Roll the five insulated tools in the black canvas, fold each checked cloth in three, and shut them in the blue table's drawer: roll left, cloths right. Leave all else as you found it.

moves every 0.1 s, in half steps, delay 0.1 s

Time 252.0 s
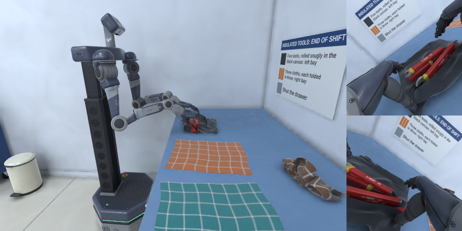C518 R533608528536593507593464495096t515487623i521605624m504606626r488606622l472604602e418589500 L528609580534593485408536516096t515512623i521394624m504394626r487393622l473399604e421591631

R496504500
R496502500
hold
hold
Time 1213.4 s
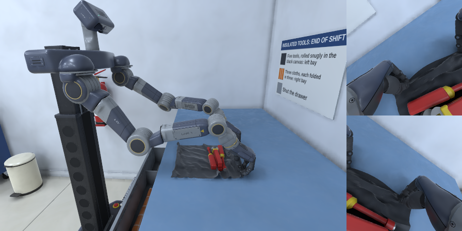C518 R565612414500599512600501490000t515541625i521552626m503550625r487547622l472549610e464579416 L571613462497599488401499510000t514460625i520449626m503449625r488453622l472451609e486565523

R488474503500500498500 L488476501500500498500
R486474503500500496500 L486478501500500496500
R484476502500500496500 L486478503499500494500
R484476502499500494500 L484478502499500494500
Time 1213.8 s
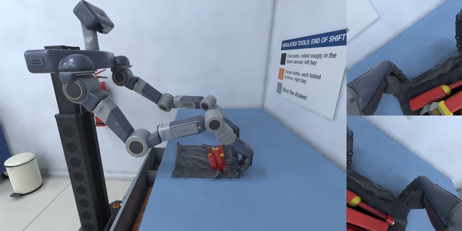C518 R563607415502599512599499490000t515542625i521552626m503550625r487547622l472549610e462581417 L568608462500599488401501510000t514460625i520449626m503449625r488453622l472451609e485566526

R482476502499500494500 L482480502500500496500
R480478504499500494500 L482482502499500494500
R478480504499500494500 L482484504499500494500
R478482504499500494500 L480486502499500494500
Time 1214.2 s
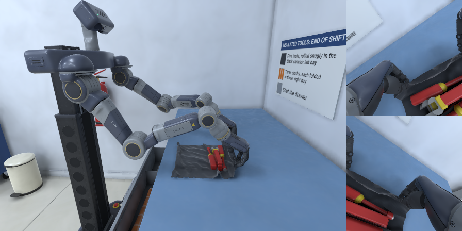C518 R560603415507599511599494490000t515542625i521552626m503550625r487547622l472549610e459583417 L565604463505599487401506510000t514460625i520449626m503449625r488453622l472451609e483569529

R478484502499500494500 L480488502499500494500e493508515
R478486502499500494500 L480490502499500494500e495508515
R480488502499500494500 L484490502499500494500
R486492501 L488494501500500496500
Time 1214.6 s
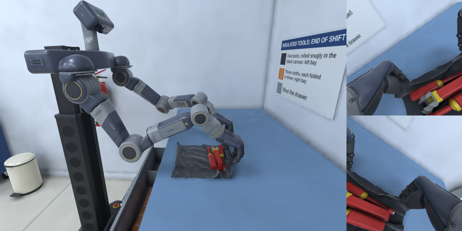C518 R555599415512599511599489490000t515542625i521552626m503550625r487547622l472549610e455587417 L562601463509599487401511510000t514460625i520449626m503449625r488453622l472451609e482571532

R490494501500500498500 L490496501
hold
hold
hold
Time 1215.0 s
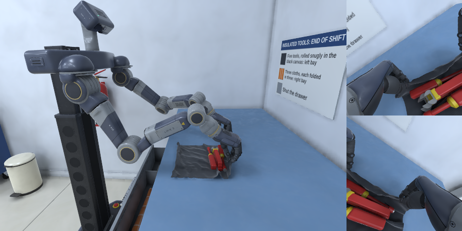C518 R554599415513599511599488490000t515542625i521552626m503550625r487547622l472549610e453588418 L560601463510599487401512510000t514460625i520449626m503449625r488453622l472451609e481573533

R496498500 L496496502500500498500
R492496501500500498500 L492496503500500496500
R486494499500500496500 L490494503500500496500
R482492500499500494500 L488492505500500496500
R480492500499500494500 L484492506499500494500
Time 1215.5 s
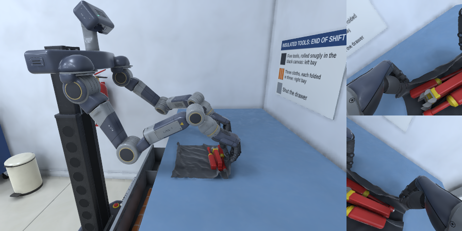C518 R553598415514598511599487490000t515542625i521552626m503550625r487547622l472549610e452589418 L559600463512598487401514510000t514460625i520449626m503449625r488453622l472451609e480574534

R478494500499500494500 L482492504499500492500
R476494500499500494500 L480494504499500492500
R476498500499500492500 L480498504499500494500
R476500502499500492500 L478500502499500492500
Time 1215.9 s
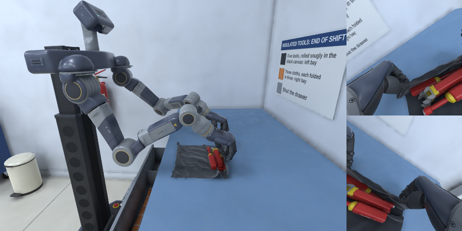C518 R549597415519598510598482490000t515542625i521552626m503550625r487547622l472549610e447592418 L556599464517598486402519510000t514460625i520449626m503449625r488453622l472451609e477577536

R476502502499500492500 L478500502499500492500
R476504502499500492500 L478500504499500492500
R476504502499500490500 L478502502499500492500
R476504504499500490500 L478504502499500490500
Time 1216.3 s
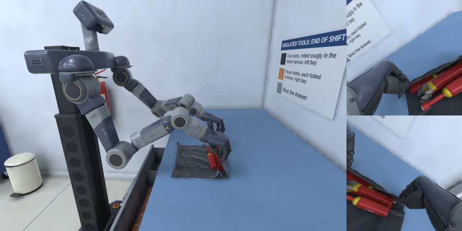C518 R544597416525596510596476490000t515542625i521552626m503550625r487547622l472549610e440595419 L552599465523596486404524510000t514460625i520449626m503449625r488453622l472451609e473581538

R476506504499500490500 L478504502499500490500
R478510504499498490500 L480506502499500490500
R478512502499498492500 L482508502499500490500
R480510502499500492500 L482508504499500492500
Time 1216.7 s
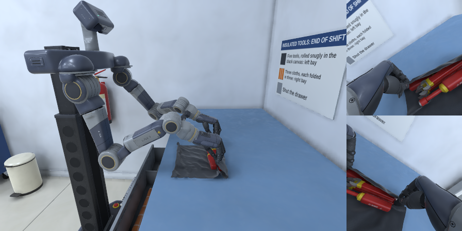C518 R539599416533594509594468491000t515542625i521552626m503550625r487547622l472549610e431598421 L548600465530594485406532510000t514460625i520449626m503449625r488453622l472451609e467585539

R484508502499502492500 L484508502499500492500e483510508
R488506501499500494500 L488506501
R492506501 L492504503500500496500
hold
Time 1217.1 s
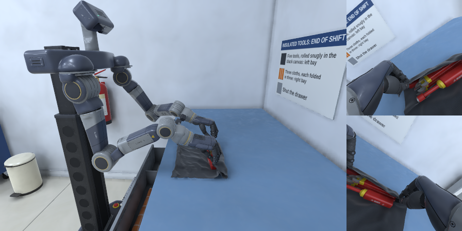C518 R536601417538592508592463491000t515542625i521552626m503550625r487547622l472549610e425600422 L546602465535592484407537509000t514460625i520449626m503449625r488453622l472451609e463588541

hold
hold
hold
hold
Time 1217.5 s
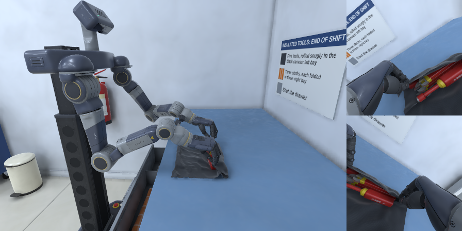C518 R536602416538592508592463491000t515542625i521552626m503550625r487547622l472549610e424600422 L545602465536592484408538509000t514460625i520449626m503449625r488453622l472451609e462588541

hold
R496504502 L498504500
R496510502 L496508500
R494514501 L494510501
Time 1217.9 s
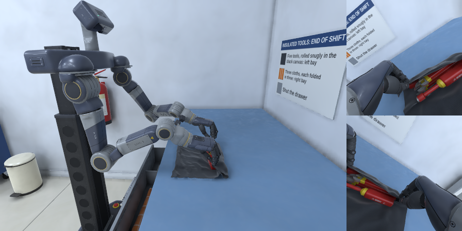C518 R536602417538592508592463491000t515542625i521552626m503550625r487547622l472549610e424600422 L545603465536592484408538509000t514460625i520449626m503449625r488453622l472451609e462588541

R494512501 L496510500
R496506500
hold
hold
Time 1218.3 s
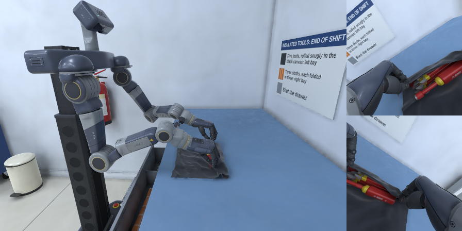C518 R535605417538592508592463491000t515542625i521552626m503550625r487547622l472549610e422600422 L545605465536592484408538509000t514460625i520449626m503449625r488453622l472451609e461589541

hold
hold
hold
R498500498
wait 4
L496500500
R496500502t503521491i499487495m501496498l500501500 Lt503478491i500512495m501504498l500499500
